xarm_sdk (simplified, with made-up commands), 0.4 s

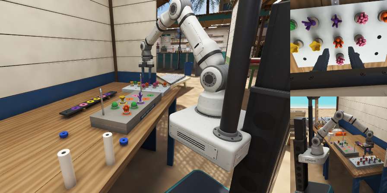R 639 -44 114, 0 0 -100, -87 -50 0, 43. Base. Camera -263 633 314, 77 -56 -31, -59 -80 -2
arm.set_servo_cartesian([639.2, -44.0, 113.6, -180.0, 0.3, -60.0])
arm.set_gripper_position(332)
base.move(0.0, 0.0, 0.0)

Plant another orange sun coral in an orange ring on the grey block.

arm.set_servo_cartesian([640.1, -43.5, 102.5, -179.8, 0.0, -60.4])
base.move(-0.2, 0.0, 0.0)
